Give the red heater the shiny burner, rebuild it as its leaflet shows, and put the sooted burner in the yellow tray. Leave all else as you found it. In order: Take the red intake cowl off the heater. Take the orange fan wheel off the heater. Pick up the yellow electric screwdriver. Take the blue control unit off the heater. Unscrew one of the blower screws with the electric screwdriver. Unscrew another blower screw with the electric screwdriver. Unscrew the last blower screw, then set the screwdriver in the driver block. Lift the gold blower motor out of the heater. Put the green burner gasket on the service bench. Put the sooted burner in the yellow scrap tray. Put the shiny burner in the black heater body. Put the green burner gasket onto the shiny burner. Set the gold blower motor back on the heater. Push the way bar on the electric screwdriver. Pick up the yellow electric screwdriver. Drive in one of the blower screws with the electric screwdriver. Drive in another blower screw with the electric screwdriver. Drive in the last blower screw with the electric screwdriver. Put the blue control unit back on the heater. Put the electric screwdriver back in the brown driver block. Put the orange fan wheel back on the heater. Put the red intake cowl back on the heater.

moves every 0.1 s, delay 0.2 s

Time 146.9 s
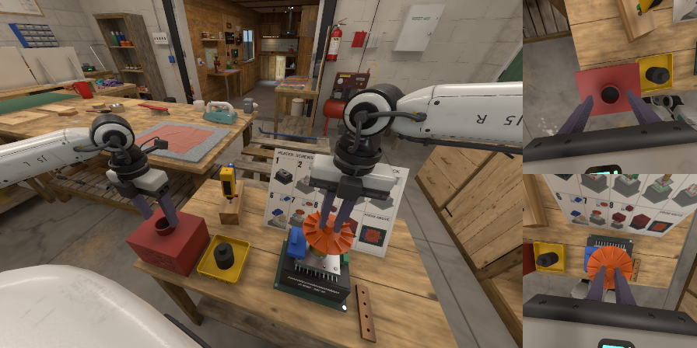C538 R534590310501600500595499470021e582509254 L424605327500600500596500470080e368544278

hold
hold
R500504500 L500508500
R500509499 L500515500
R500512499 L500516500
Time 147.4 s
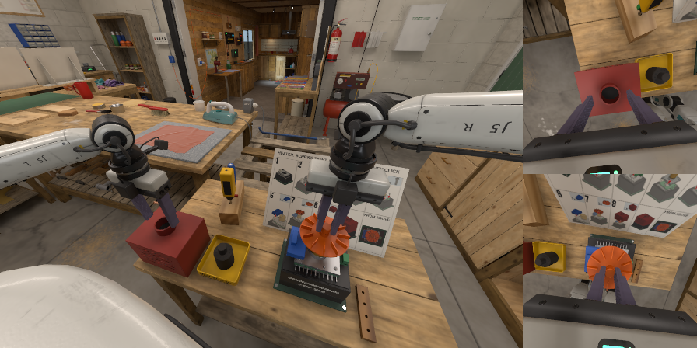C538 R534592310500600500596500470021e582509255 L424606327500600500596500470080e368544278

R500511500 L500514500
R500511500 L501511500
R500510500 L500508500500500500460
R500511500 L500504501500500500460
R500515500500500500500 L500502501500500500460
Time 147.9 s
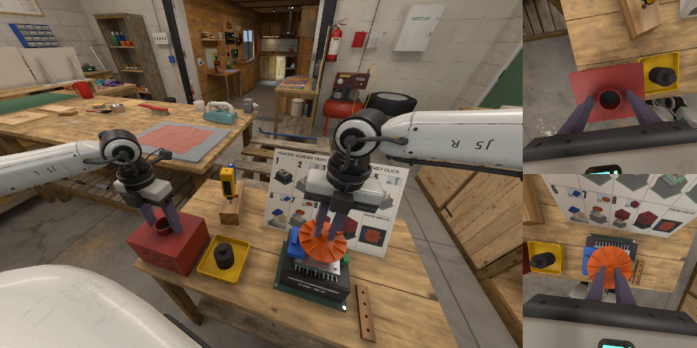C538 R534597310500600500596500471021e583512256 L424613327500600500596500470080e368543278

L500501501500500500460
L500501501500500500490
R500514500 L500501501500500500490
L500501501500500500490
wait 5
R500510500
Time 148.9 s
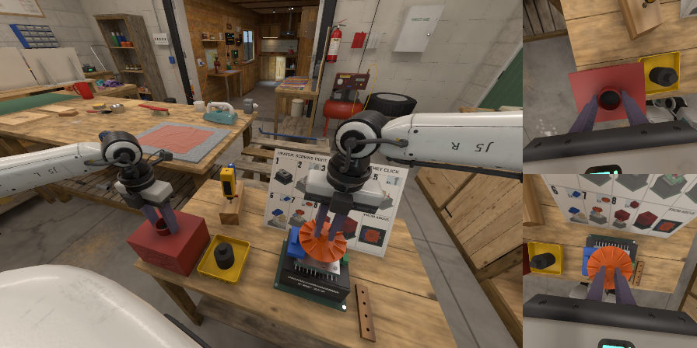C538 R534597310500600501595500470021e583512256 L424613327500600500596500470053e368543278

R500506500
R500502500
R500498500
R499497500
hold
hold
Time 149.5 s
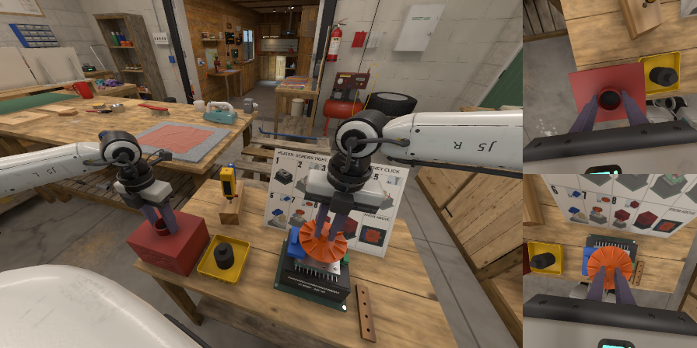C538 R534597310500600500595500470021e583512255 L424613327500600500596500470053e368543277

R500497500500499500517 L502487500
L504473500
L510461499
R500498500 L517455497
R500501500499500500500 L526455496
L533459495
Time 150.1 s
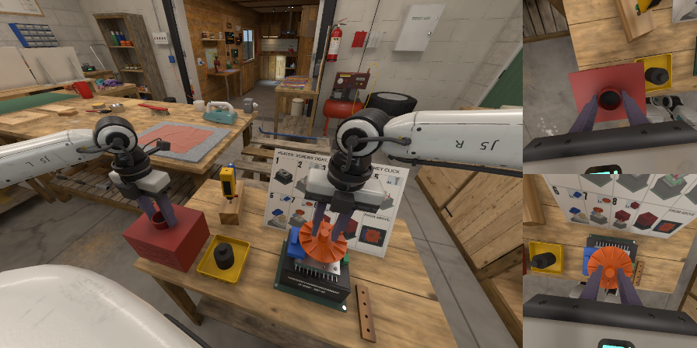C538 R534596310500600501596500471038e583512255 L426603327500600500596500471053e368543279

L538464495
R500499499 L542467494500500500500
R501491499 L545471493
R503482499500500500540 L547474493e534477535
R510480496500500500540 L548476492e537476532
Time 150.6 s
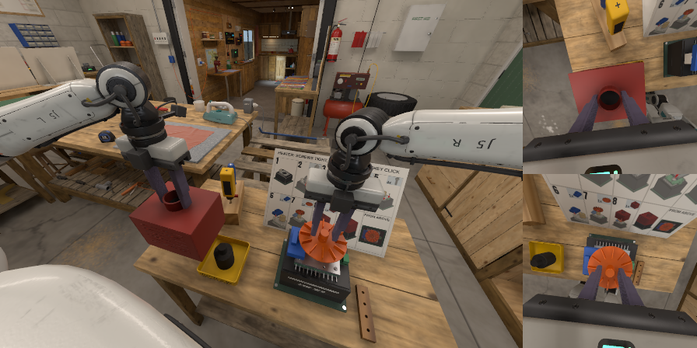C538 R534596310500600500596500471038e583511255 L447580323499600500596501471053e382535301

R520484492500500500540 L549477492e540476529
R532490487500500500540 L551480492e543477526
R542495483500500500540e530495473 L551482492e545477522
R547499481500500500540e532498470 L551483492e547479518
R547501480500500500540e531502469 L551483492e548480514
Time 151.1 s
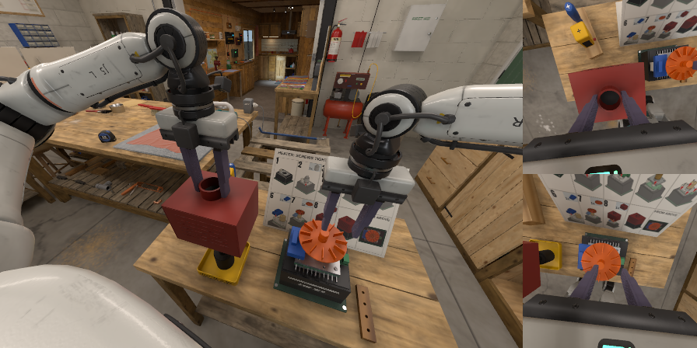C538 R545587305500600500596500471076e593507246 L474567319499600500596501471053e406521317

R547502480499500500524e528504469 L551483492e549481510
R547502481e525505469 L551483492e549482506
R547502481e523506469 L551484492e549481501
R544502482e520507470 L551485492e547476494
R535502485e515506476 L551486492e547478490
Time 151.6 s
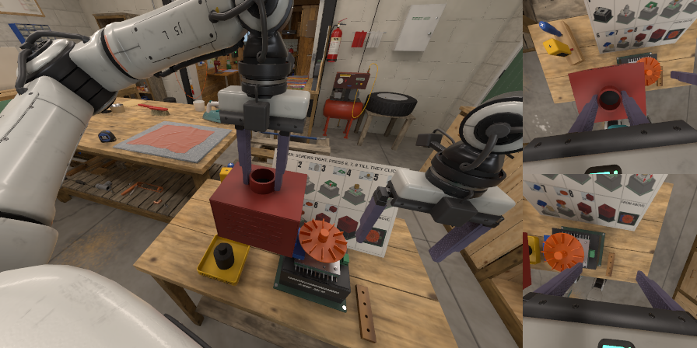C538 R571588295500600500596500471128e609509228 L502558315499600500596501471053e433510322

R526501489 L551489492e547486490
R514500495 L546498494e543494491
L538506495e535500493
L524513497e521505497
R499500500 L512517499e509507501
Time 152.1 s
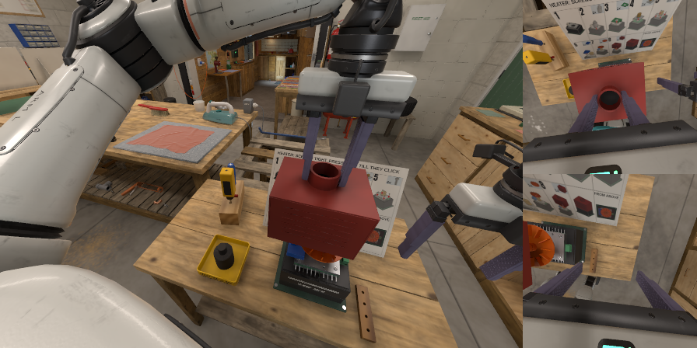C538 R585588289500600500596500471128e613511220 L527553311499600500596501471053e454504317

L504512500
hold
hold
hold
L500510500
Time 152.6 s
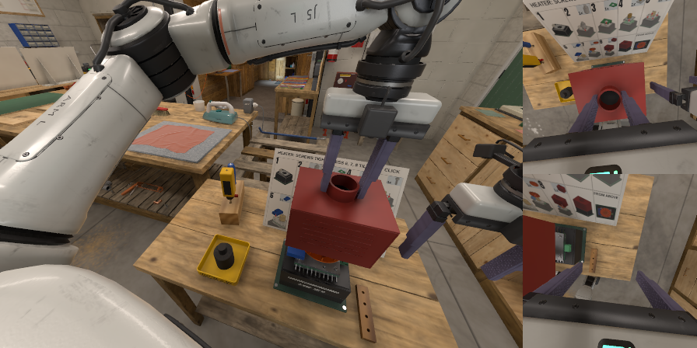C538 R585588289500600500596500471128e613511220 L534559310500600500596500471053e461506317

L500521499
L499532500
L499538500
L500540500
L500538500
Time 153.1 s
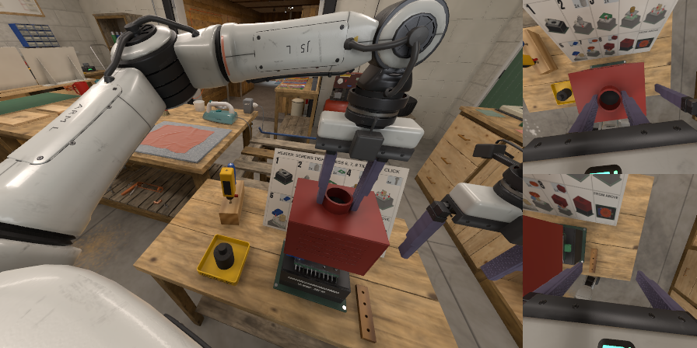C538 R585588289500600500596500471128e613511220 L534570310500600500596500471053e460510319

L500529500e500511504
L500518500e500505502
L500511499
L500510499
L500510500
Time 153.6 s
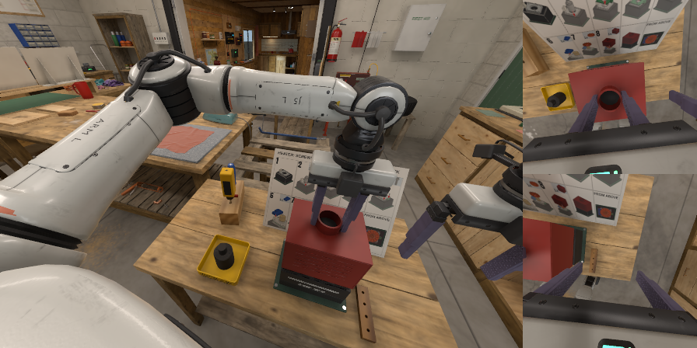C538 R585589289500600500596500471128e613511220 L534587310500600500596500471053e460517322

L500510500
L500510500
L500514500
L500515500
hold
